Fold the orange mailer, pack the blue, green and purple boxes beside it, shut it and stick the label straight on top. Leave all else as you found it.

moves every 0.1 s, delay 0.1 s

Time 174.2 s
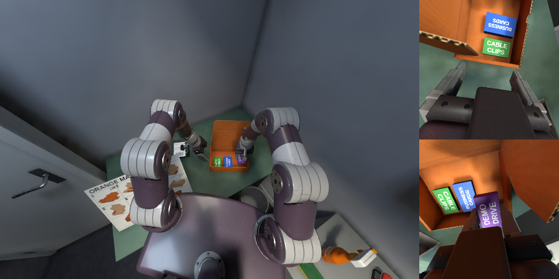C555 R550689354500600500600500497043e552573318 L499689359545589499497500400094e469575330 E512554

R499525500500499499500
R499529499
R499532499501499500500
R499530499
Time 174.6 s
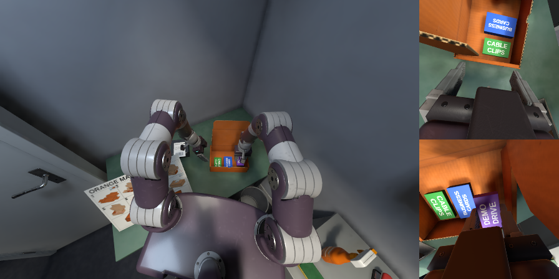C555 R550700354500600499600499498043e551583322 L499689359545589499497500400094e469575330 E512554

R500525499
R500518499
R500514499
R500511499
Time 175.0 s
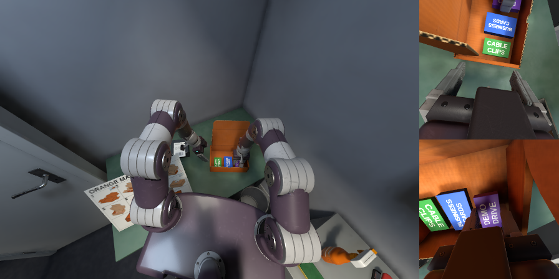C555 R550710354500600500600500498043e551590324 L499689359545589499497500400094e469575330 E512554

R500508499
R500504500500500500510
R500501500500500500508
R500500499
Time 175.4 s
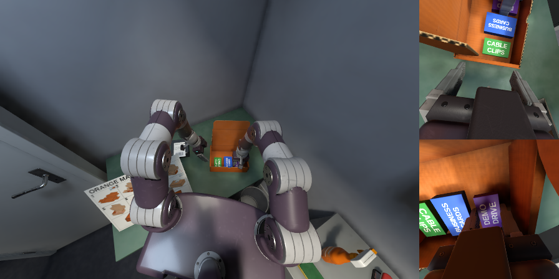C555 R550713355500600500600500498053e551593325 L499689359545589499497500400094e469575330 E512554

hold
hold
hold
R500484500502492500500
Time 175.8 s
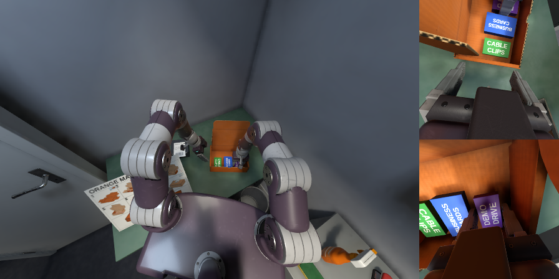C555 R550713354500600500600500499051e551593324 L499689359545589499497500400094e469575330 E512554

R500469500503483499500
R500456500504478499500
R500451500504478499500
R497448503504478499500
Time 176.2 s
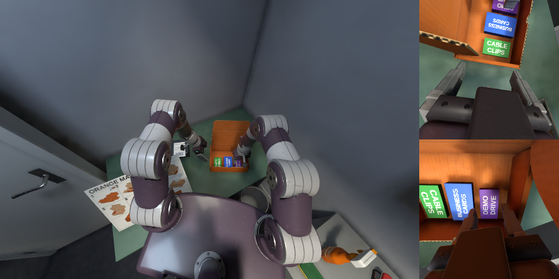C555 R549700355501600505598498522051e551582321 L499689359545589499497500400094e469575330 E512554

R494449504503478498500
R489449507503478498500
R485451509503479498500
R482452512503478497500
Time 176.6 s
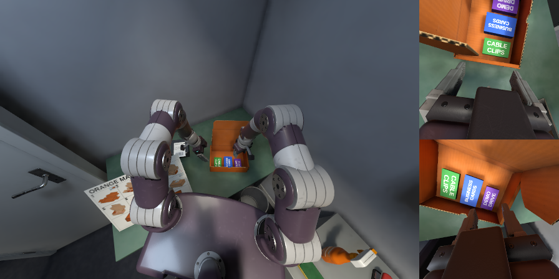C555 R546679357501599511586494550051e550566314 L499689359545589499497500400094e469575330 E512554

R481453513504478497500 L500500499
R480453512504478497500 L502503499
R479452512504478497500 L503506499
R480452513503479496500 L504508498
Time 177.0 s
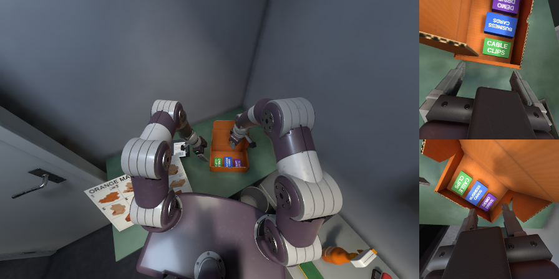C555 R538660362501599517566487574051e546554306 L499690360545589499497500400094e469575330 E512554

R480454513503479496500 L504508498
R481456517503479496500 L503508499
R482459523504479496500 L503508499500499500500
R488472534504479495500 L502509499
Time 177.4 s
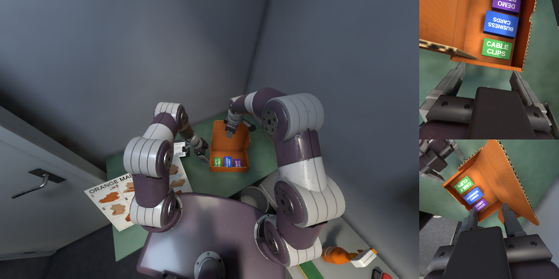C555 R529639371501597523536478591051e543547300 L501695359545589499497500400094e470580332 E512554

R493485542504479495500 L501509500
R498495540504479495500 L501510500
R500500530504481495500 L502510499
R501500516503488497500 L501507498
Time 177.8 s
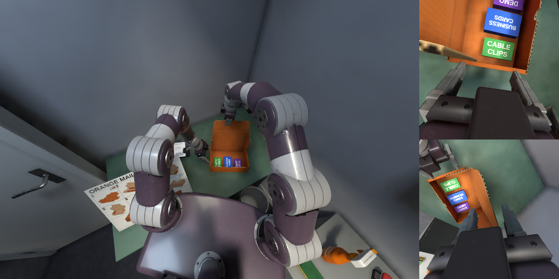C555 R527636386501596527506473596051e541554307 L501698359546589498498499400094e471583332 E512554

R501500505502495499500
L501507498501500501500
hold
hold
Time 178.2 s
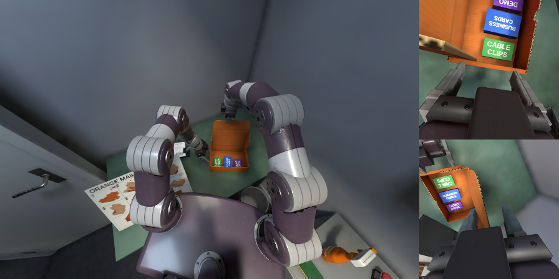C555 R527636388500596529501471596051e542554309 L501698360547588498498499400094e470583333 E512554

R501514501 L501508498
R501528501 L501510498
R501536501
R500532500501500500460
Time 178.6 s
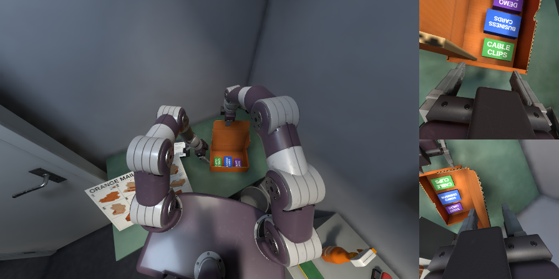C555 R527645388501596529502471596051e541559312 L501698360547588498498499400094e470583334 E512554

R500523493503500500460
R500512486507500500460
R502505489514500499478
R502506498520500499500
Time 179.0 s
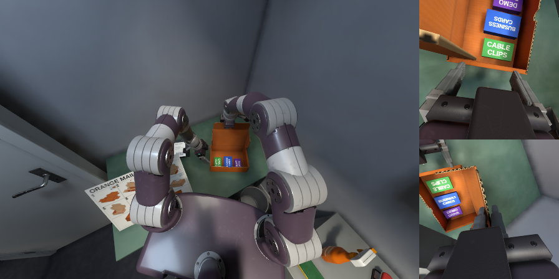C555 R527651385501593536502464593013e541558311 L501698361547588498498499400094e470584334 E512554

R501505504522500500500
R500504503520500501500 L501510498
R500505502519499500500
R500504501515499500500
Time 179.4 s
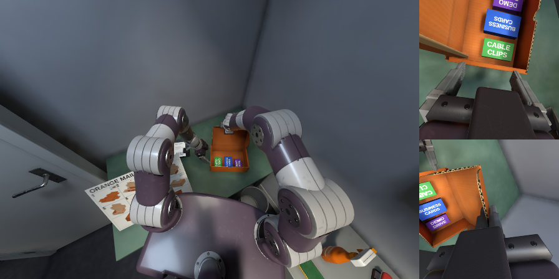C555 R527653386502577564501436577007e541564298 L501698361547588498497499400094e470584334 E512554

R500503500509500501540
R500501500499500501540
R500499499490499500540
R501496498485500500540
